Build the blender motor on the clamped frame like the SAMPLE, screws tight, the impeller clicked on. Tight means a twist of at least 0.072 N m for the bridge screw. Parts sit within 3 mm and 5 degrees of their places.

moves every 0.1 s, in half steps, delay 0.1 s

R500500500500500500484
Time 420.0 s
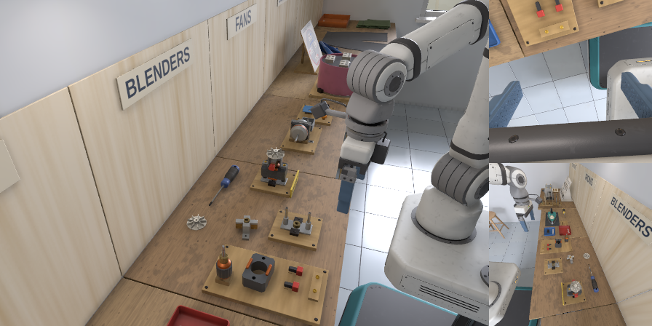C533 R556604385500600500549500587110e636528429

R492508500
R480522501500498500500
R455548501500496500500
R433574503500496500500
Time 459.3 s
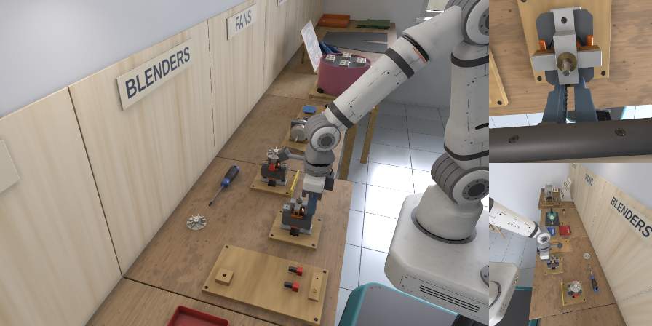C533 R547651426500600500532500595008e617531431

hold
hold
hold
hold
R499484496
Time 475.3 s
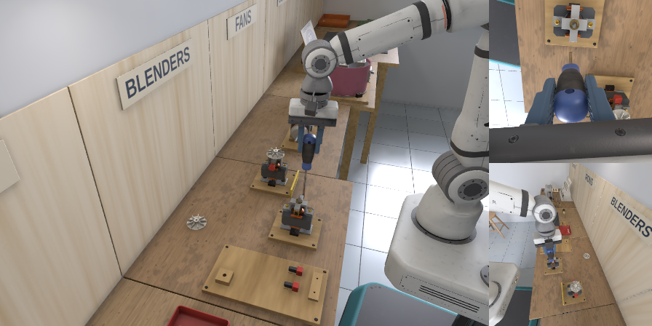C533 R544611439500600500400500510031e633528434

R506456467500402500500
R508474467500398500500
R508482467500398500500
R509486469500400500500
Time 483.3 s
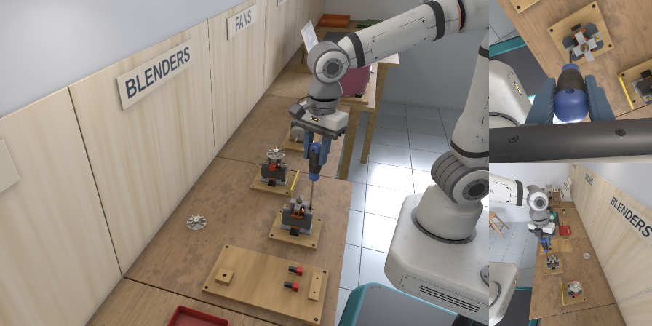C533 R545610425500600500433500574031e635528433

R498502507502622500500
R500502508500620500500
R502502510500620500500
R504502507500620500500
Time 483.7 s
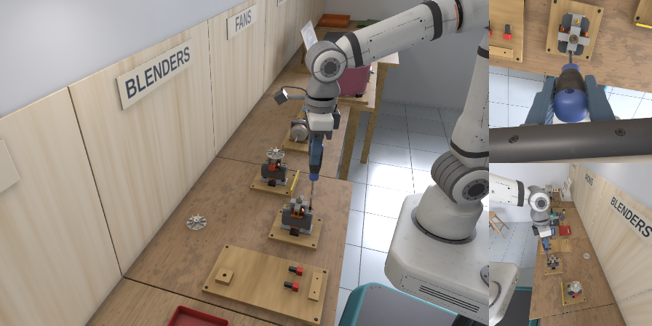C533 R545610427500600500515500599031e634528433

R506502507500622500500
R508502506500622500500
R507502504500620500500
R507502502500620500500
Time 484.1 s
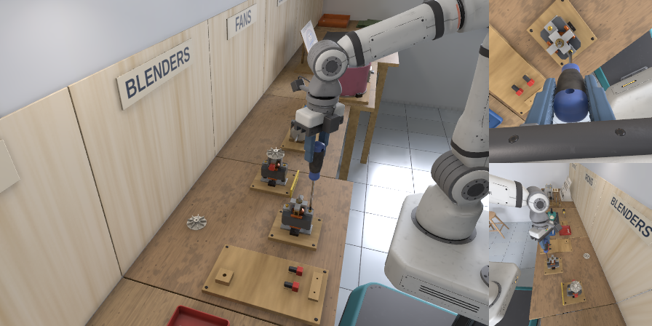C533 R546610428500600500587500550031e635528433

R508502500502620500500
R508502498500620500500
R507502496500620500500
R507502494500620500500
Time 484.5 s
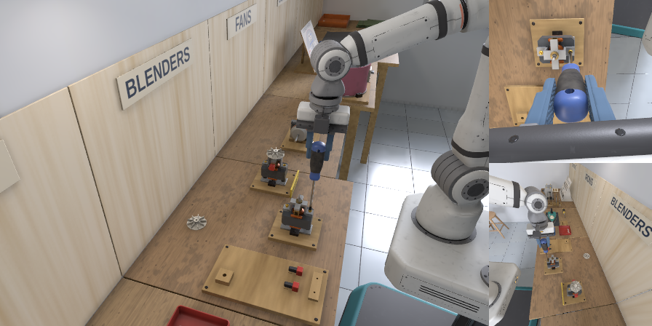C533 R548611428500600500593500464031e637528433

R506502492500620500500
R504502493500612500500
R503502495500570500500
R500502498500526500500
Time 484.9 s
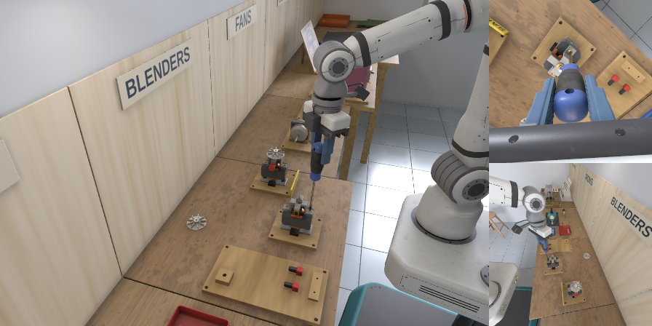C533 R549611427500600500537500407031e638528433

R500502500
hold
R500502500500498500500
R500498500500494500500
R499494502500482500500
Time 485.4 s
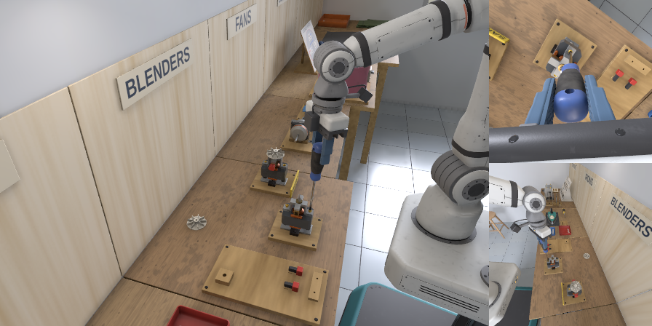C533 R549611427500600500533500405031e638528433

R497494505500442500500
R498498507500402500500
R495500505500384498500
R493500504500382498500
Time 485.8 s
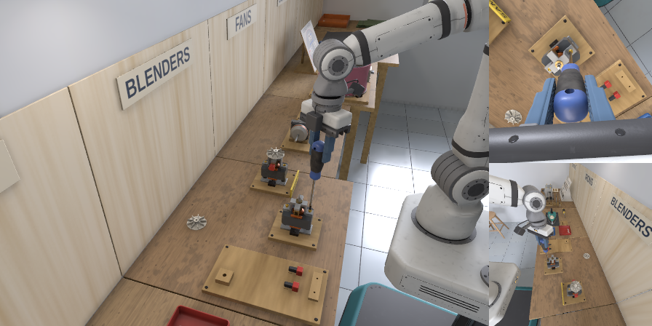C533 R548610427500600500567500426031e638528433

R493500504500382500500
R492498502498382500500
R492498500498382500500
R491500498500382500500
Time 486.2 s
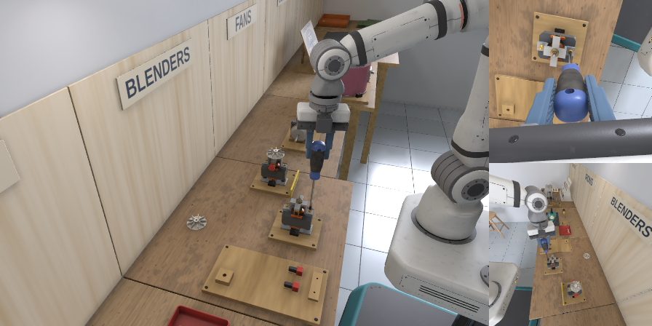C533 R547610428500600500600500504031e636528433

R493498496500380500500
R495498495500380500500
R495500495500382500500
R496500493500382500500
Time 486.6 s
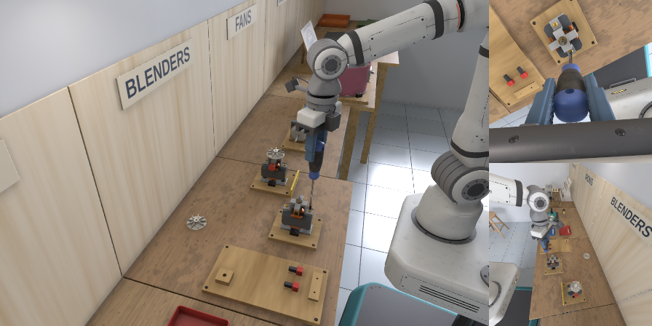C533 R545610427500600500560500580031e635528433

R498500492500382498500
R500500492500382498500
R502500491500380500500
R504498493500380500500
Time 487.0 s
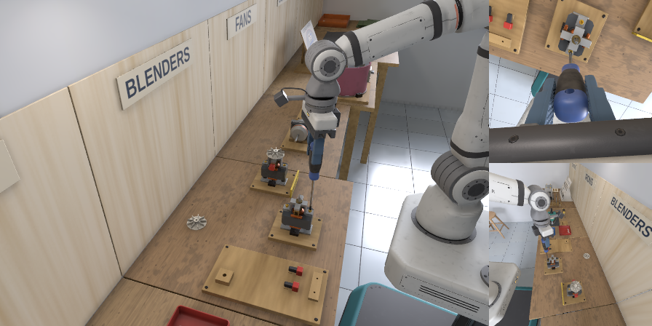C533 R545610426500600500478500597031e634528433

R507498494500382500500
R505498495500382500500
R507500496500382500500
R508500498500382500500
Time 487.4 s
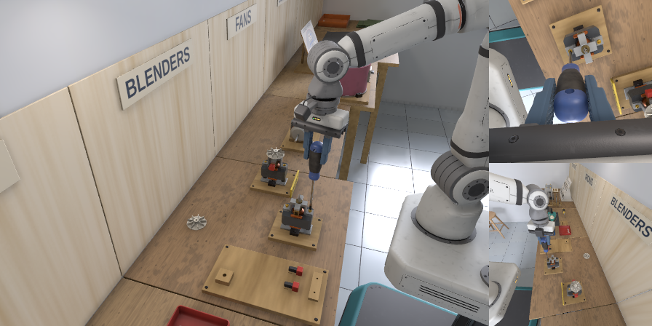C533 R546610424500600500411500545031e635528433

R508502500500380500500
R508504500500396500500
R502504500500480500500
R494502500500568500500
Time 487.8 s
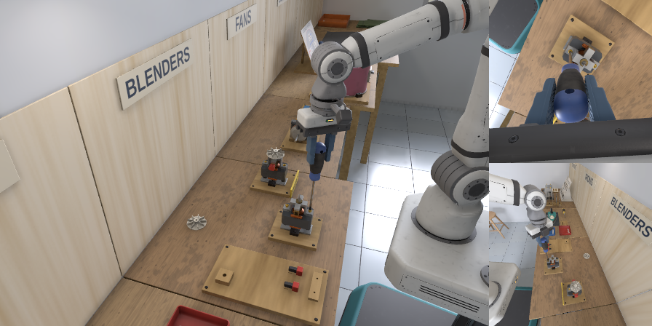C533 R547610424500600500407500463031e637528433

R492502500500612500500
R492502502500620500500
R493502504500620500500
R493502506500620500500
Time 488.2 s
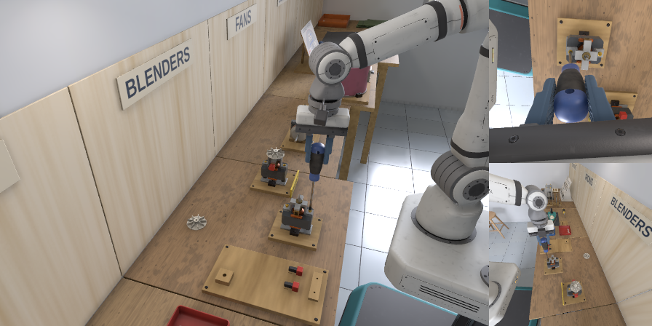C533 R546611424500600500404500528031e635528433

R495502505500620500500
R496502507500620500500
R498502509500620500500
R500502508500620500500
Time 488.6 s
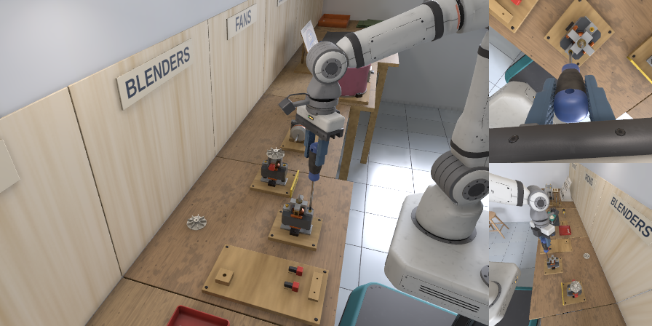C533 R545611425500600500462500592031e634528433

R502502508500620500500
R504502507500620500500
R506502507500620500500
R505502505500620500500
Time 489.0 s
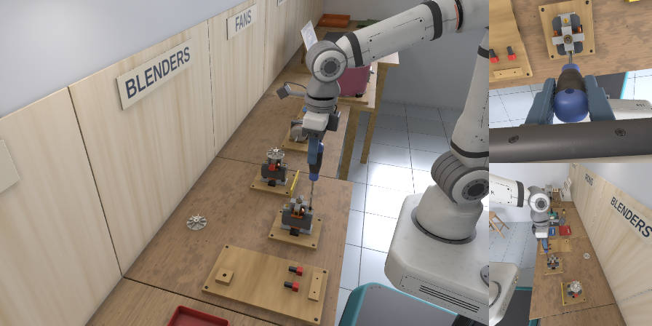C533 R545611427500600500547500588031e634528433

R507502502500620500500
R509502502500620500500
R508502500500620500500
R508502498500620500500
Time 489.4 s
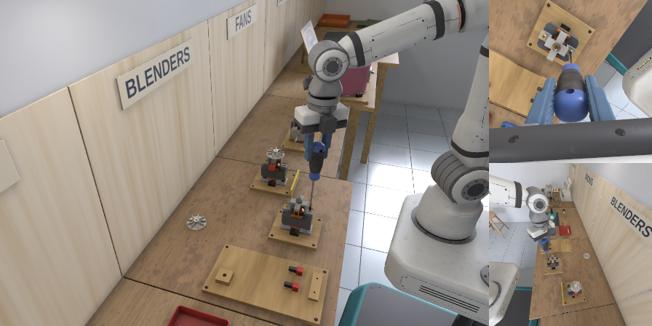C533 R547611428500600500598500519031e636528433

R507502496500620500500
R507502494500620500500
R506502492500620500500
R504502493500612500500
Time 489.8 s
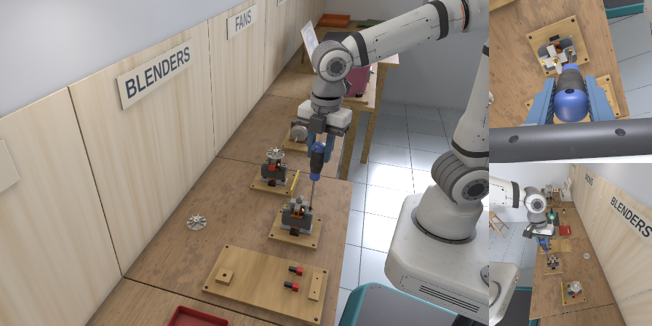C533 R548611428500600500576500436031e637528433

R503502495500570500500
R500502498500526500500
R500502500
hold
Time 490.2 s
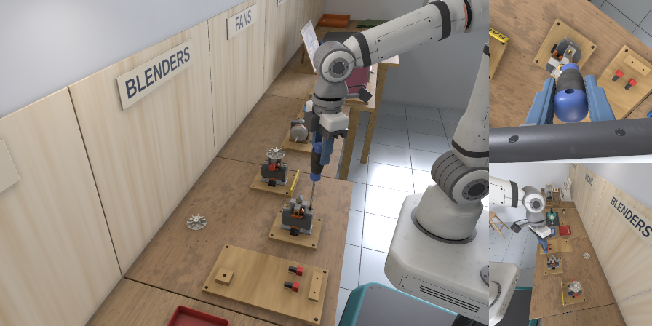C533 R549611427500600500533500405031e638528433

hold
R500498500500494500500
R499496502500480500500
R497494505500442500500
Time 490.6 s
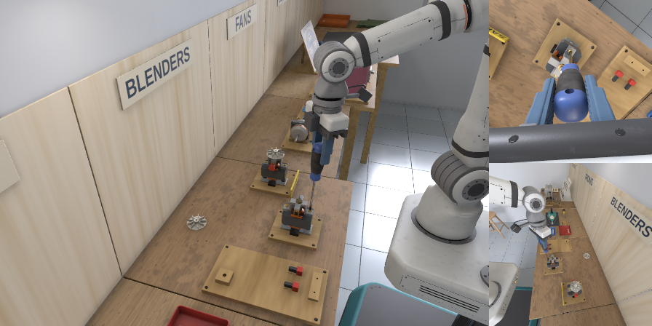C533 R549611427500600500535500406031e638528433

R498496507500404500500
R495500505500386500500
R493500504500382498500
R493500504500380498500
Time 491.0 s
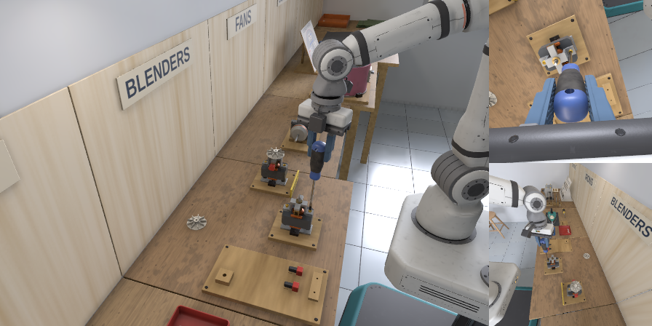C533 R548610428500600500587500451031e638528433

R492500502500380500500
R492498500498382500500
R491498498500382500500
R493500496500382500500
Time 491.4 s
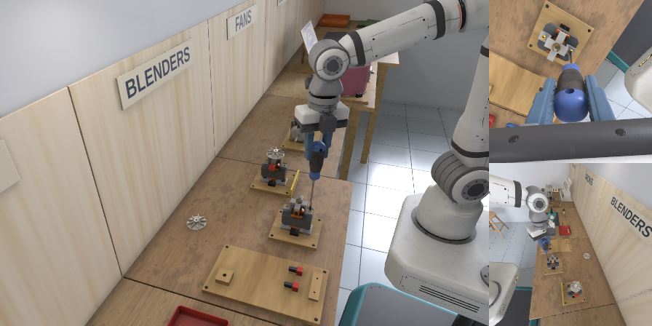C533 R546610428500600500593500536031e636528433

R495500495500382500500
R495498495500380498500
R496498493500380498500
R498500490500382500500
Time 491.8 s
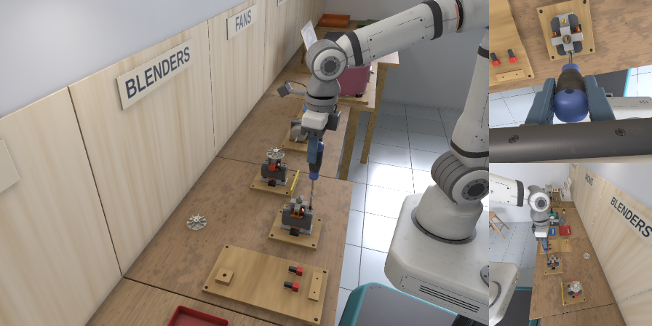C533 R545610427500600500531500595031e634528433

R500500492500382500500
R502500493500382500500
R504500493500382500500
R506498492500380500500
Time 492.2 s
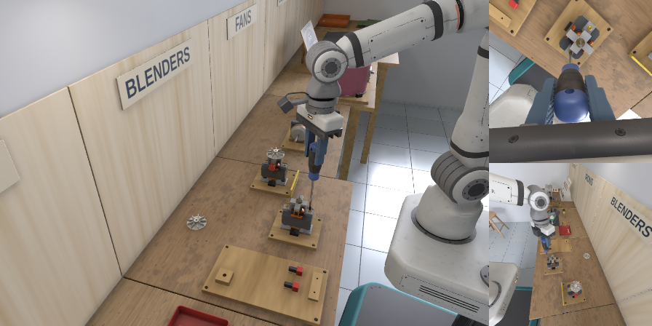C533 R545610425500600500447500585031e634528433

R507498494500380498500
R507500496500382498500
R508500498500382500500
R508502500500382500500
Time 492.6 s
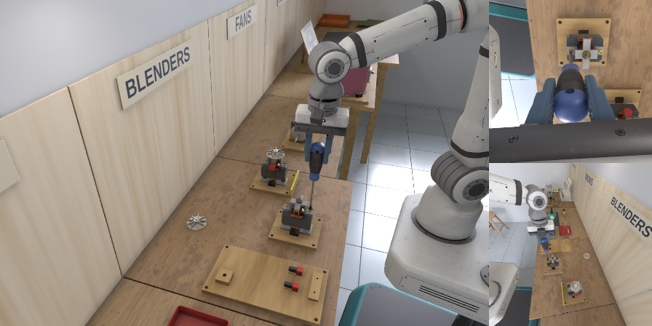C533 R546610424500600500401500514031e635528433

R506504500500398500500
R500504502500478500500
R496502501500566500500
R492502500500612500500
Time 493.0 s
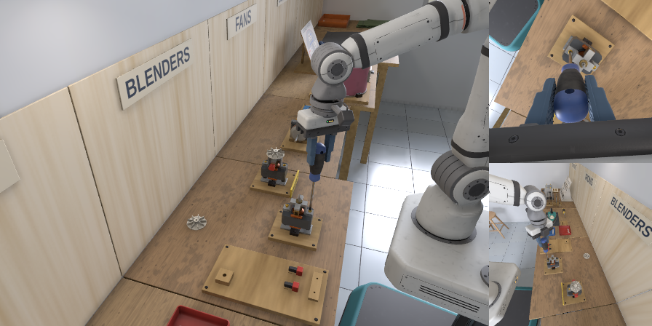C533 R547611424500600500403500474031e636528433

R492502502500622500500
R493502504500622500500
R493502506500622500500
R493502506502620500500
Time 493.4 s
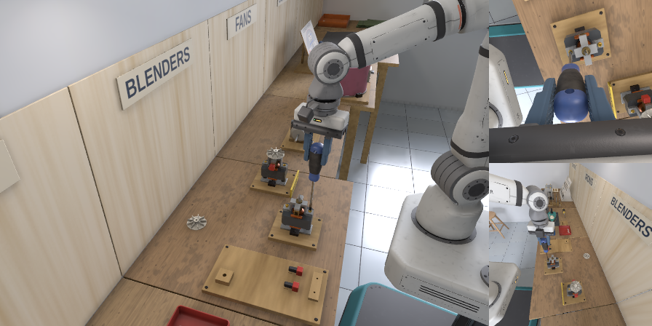C533 R546611425500600500418500558031e635528433

R496502507502620500500
R498502509500620500500
R500502508500622502500
R502502508500622500500
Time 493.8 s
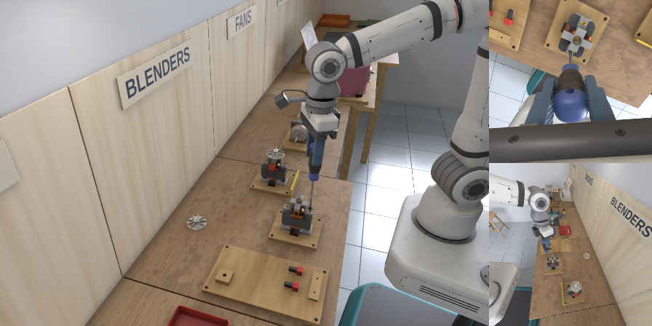C533 R545611426500600500493500600031e634528433

R504502507500620500500
R506502507500620500500
R507502504500620500500
R507502504500620500500
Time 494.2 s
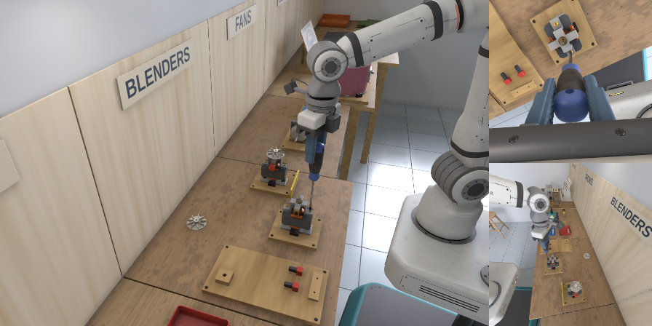C533 R546611428500600500573500568031e635528433

R507502502500620500500
R508502500500620500500
R508502498502620500500
R507502496500620500500
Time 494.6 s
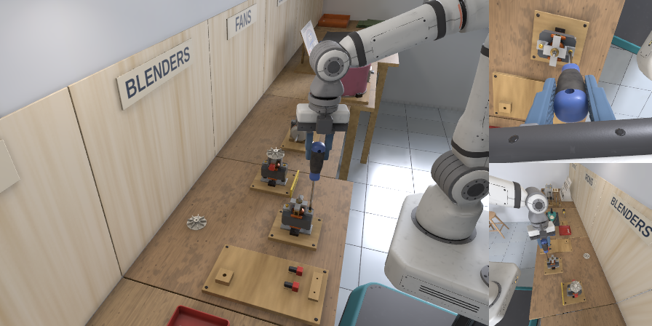C533 R547611428500600500599500486031e636528433

R507502494500620500500
R507502494500620500500
R504502493500612500500
R503502495500570500500
